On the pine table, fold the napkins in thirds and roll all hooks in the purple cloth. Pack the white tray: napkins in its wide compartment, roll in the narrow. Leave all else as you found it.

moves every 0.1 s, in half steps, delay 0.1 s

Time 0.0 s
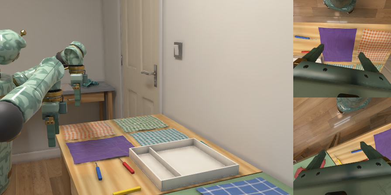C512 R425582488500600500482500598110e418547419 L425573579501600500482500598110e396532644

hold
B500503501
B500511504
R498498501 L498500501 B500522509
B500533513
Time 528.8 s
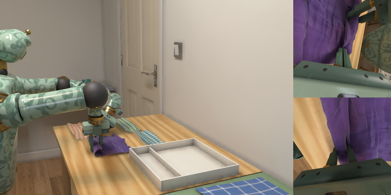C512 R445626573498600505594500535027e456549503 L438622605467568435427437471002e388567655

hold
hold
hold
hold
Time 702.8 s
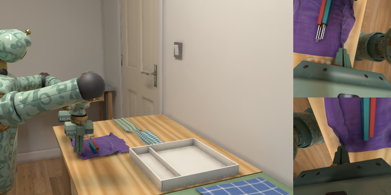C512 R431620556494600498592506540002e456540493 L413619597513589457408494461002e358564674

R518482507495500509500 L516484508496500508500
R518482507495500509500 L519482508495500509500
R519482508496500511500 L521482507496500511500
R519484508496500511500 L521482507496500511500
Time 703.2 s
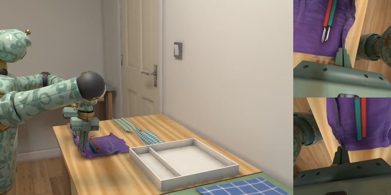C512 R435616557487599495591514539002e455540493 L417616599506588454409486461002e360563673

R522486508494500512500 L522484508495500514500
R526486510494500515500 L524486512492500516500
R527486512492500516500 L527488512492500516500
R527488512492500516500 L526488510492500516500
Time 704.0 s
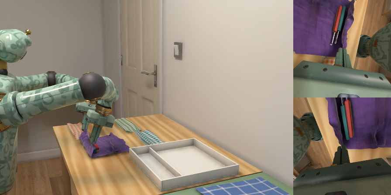C512 R443612561468594487586534537002e455541499 L425611603490584447414466463002e369562669

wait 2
R500498500 L499500498
hold
R500498500498500501500 L500500500500500503500
R510500503496500508500 L509500505496500508500
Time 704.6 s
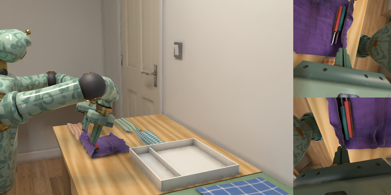C512 R443612561469594487586534537002e455541499 L425611603490584446414466463002e370562669

R521500507492500516500 L519500508494500515500
R526500510492500519500 L523500510492500519500
R523500510492500516500 L523500510493500518500
R521500507494500515500 L520498510494500515500
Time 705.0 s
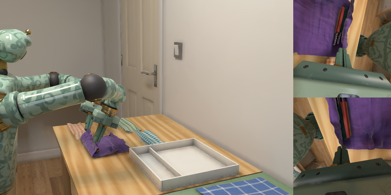C512 R448612563458589483582545535002e455544506 L430612605480579442418454465002e376563665

R518502507494500515500 L519500508494500515500
R518504507493500513500 L517504509494500515500
R518510507493500513500 L516510508495500514500
R515514506494500512500 L515514506496500511500
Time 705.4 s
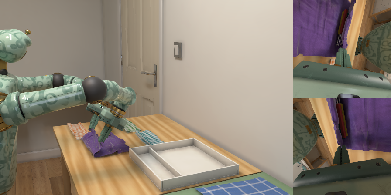C512 R452612564449583478576555533002e454548513 L434612607472574439424444467002e382564661

R515518506496500511500 L515518506496500511500
R511516504496500508500 L512516506496500508500
R507512502496500505500 L507512502498500507500
R503506500
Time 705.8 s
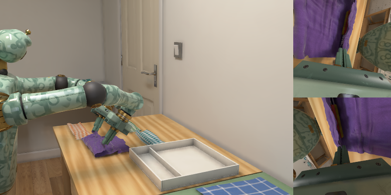C512 R455616565443578476572562531002e452553519 L437616608467570437428438469002e386566657

hold
L498498501
hold
hold
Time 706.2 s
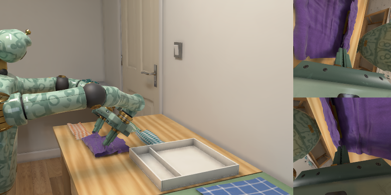C512 R455617565442578475572563531002e452553520 L437616608466569437429437469002e386566657

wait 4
R500504500501500502500 L504502502
R502508499500500503500 L508504504498500501500
R502510499 L508508504
R502510499498498501500 L508508504
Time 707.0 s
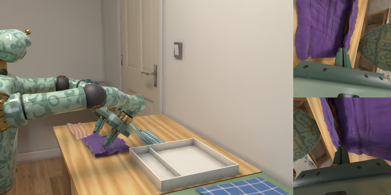C512 R456618565441577475571564531002e452555521 L438617609465569436429436470002e387567655

R500510500 L505506504
R500510500 L503506500501500502500
R499510498 L500508500
R496512498 L499512498
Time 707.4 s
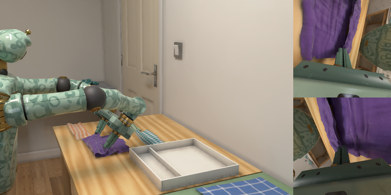C512 R456620566441577475570564531002e451556522 L439619609465569436430436470002e389567654

R493512498 L499512498
R493510498 L497512500
R496508498 L497510500
R496506498 L497506500
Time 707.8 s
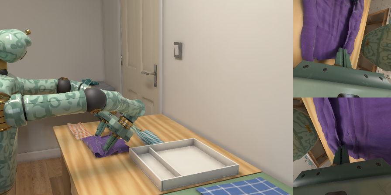C512 R455623565441577474570564531002e452558521 L439622609465569436430436470002e389569654

L500502500
hold
hold
hold
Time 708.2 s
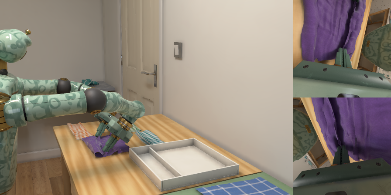C512 R455623565441577475570564531002e452558521 L439622609465569436430436470002e389569654

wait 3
R499496498500500500510
R499494498500500500512
hold
R500498500
hold
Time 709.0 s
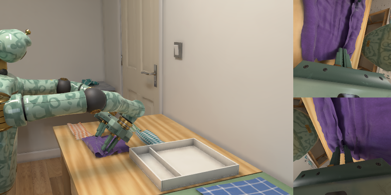C512 R455623565441577475570564531014e452558521 L439622609465569436430436470002e389569654

hold
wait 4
R501494502
R504490502502500496500
R508486504502500493500
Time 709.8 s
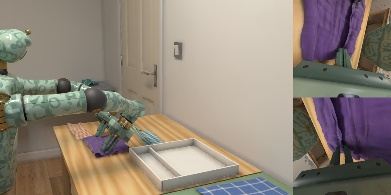C512 R456622565442577475571564531014e452557521 L439622609465569436430436470002e389569654

R511482504504500492500
R514482505504500492500
R514482505504500492500
R511484504504500492500
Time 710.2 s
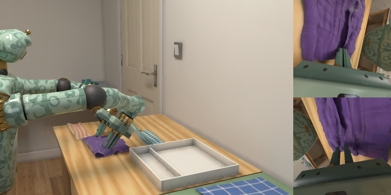C512 R458619566446581477574559532014e452554520 L439622609465569436430436470002e389569654

R507488502
hold
hold
hold
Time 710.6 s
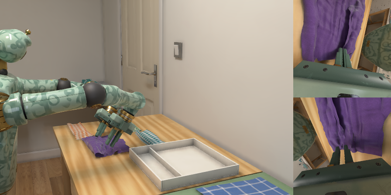C512 R460617567448583478576556533014e452553520 L439622609465569436430436470002e389569654

R496494501502500493504 L499498498500500500510
R493490501506500488508 L499496498500500500512
R491488502507500487500
R491488502506502488503 L497496500
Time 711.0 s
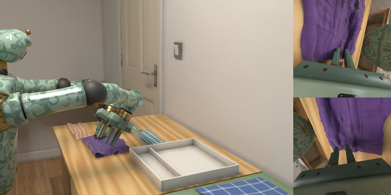C512 R458616567454587480579550535022e453549516 L439622609465569436430436470014e389569654

R491488502506502488500
R490490503506500488503
R490490503506500488500
R490492503504500489500
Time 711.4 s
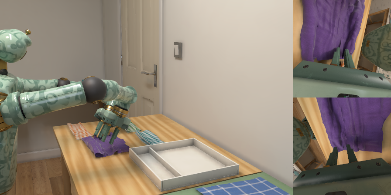C512 R457614568462591484584541536028e454546511 L439622609465569436430436470014e389569654

R490494503504500489500
R488496504506500488505 L500498500
R488498504506500488500 L501496502499500498500
R486498505504500489500e498486491 L501494504
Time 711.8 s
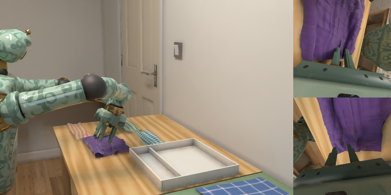C512 R454613569470595487587532538033e454544508 L439622610465569436429436470014e389569654

R485498507504500489500e498486494 L502490509500500497500
R482500509506500488504e498488491 L503486510502500496500
R483500511506500488500 L504484512504500495500
R481500512506500488500 L505484514504500492500
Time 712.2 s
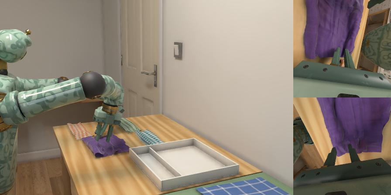C512 R451613570479597491589523539037e454541507 L440619612467570437428438469014e388567655

R480500513506500488500 L508484514504500492500
R481500512506500488504 L510486513504500492503
R481500512506500488500 L513488510504500489500
R480500513506500488500 L517490512506500485503
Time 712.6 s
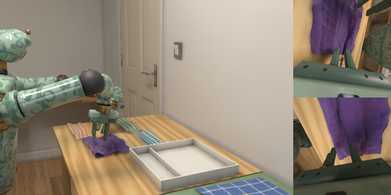C512 R447614573487599495591514539041e453540507 L442617615472574439424444468017e387565656

R480500513506500488500 L520490512510500480500
R483502511505500491500 L523490513513500477505
R485502509504500492500 L524492514513500475500
R486500511504500492503 L527492515513502475504
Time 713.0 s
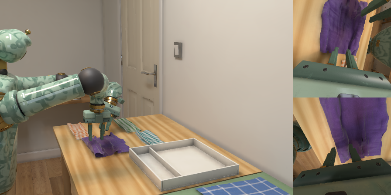C512 R444614576495600498592505539041e453538509 L447615617484582446416460464025e385562658

R487500510504500492500 L525492513513502475500e492482509
R489500506 L521492511513500477500
R492500503502500496500 L515496509508500484500
R495498504 L509496505505500491500
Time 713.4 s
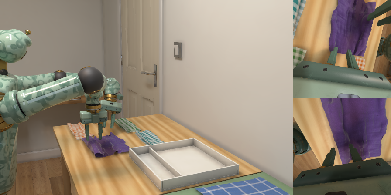C512 R442614578499600500592501540044e452538510 L452614620497588453411476462029e383559660

L504498502504500495500
L502498499
hold
hold
hold
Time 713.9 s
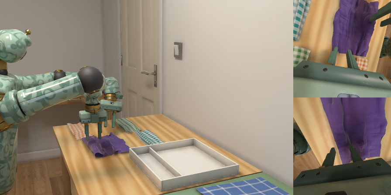C512 R442614578500600500592500539044e452538510 L453614620499589454410479461029e383559660

R499502498500500500503
R497506500
R497510500
R498510501
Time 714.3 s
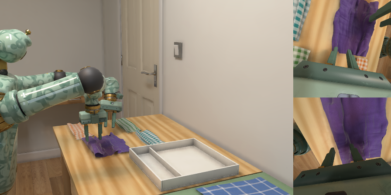C512 R442616578500600500592500540047e452538511 L453614620499589454410479461029e383559660

R498510501
R496510501
R497512500
R497512500
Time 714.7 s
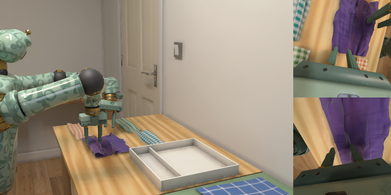C512 R441618578500600500592500539047e452540511 L453614620499589454410479461029e383559660

R500510500
R499510498
R499510498
R497510500
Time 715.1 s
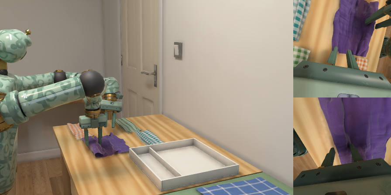C512 R441621578500600500592500539047e453541512 L453614620499589454410479461029e383559660

R498510501
R500510500
R499510498
R499510498
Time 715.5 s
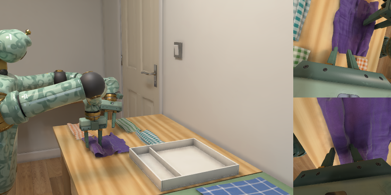C512 R441623578500600500592500539047e453543512 L453614620499589454410479461029e383559660

R497508500
R500504500
R500502500
hold
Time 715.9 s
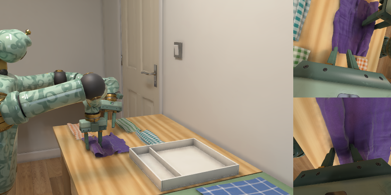C512 R441625578500600500592500539047e453544512 L453614620499589454410479461029e383559660

hold
hold
R499498498500500500497 L506506498510502497503
L512512496521504491505
R500498500500500500497 L515514493525502490500
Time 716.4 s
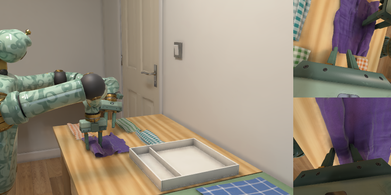C512 R441625578500600500592500539044e453544512 L454615620500591458409482461034e384558659

L514514495522502493500
R500500500500500500497 L512512496519502492500
L509510495517502492500
R500498500500500500497 L508508497515500493500
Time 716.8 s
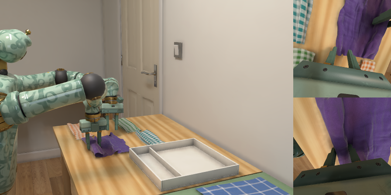C512 R442625578500600500592500539038e453544513 L457618619505596473408494461034e386556657

L506506498512500496503
R499498498502500499497 L503504498509500498500
R499500498 L502502499506500498500
R500498500500500500497
